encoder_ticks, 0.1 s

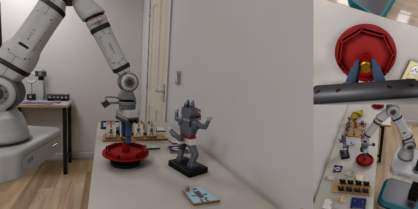R joints -21 24 127 0 29 166, 443 143 98, 0 0 -100, -57 82 0, 27. Torso joints 505. Camera 579 -691 351, -3 99 -13, 100 3 5
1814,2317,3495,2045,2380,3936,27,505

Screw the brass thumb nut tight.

1814,2317,3495,2045,2379,3936,38,505
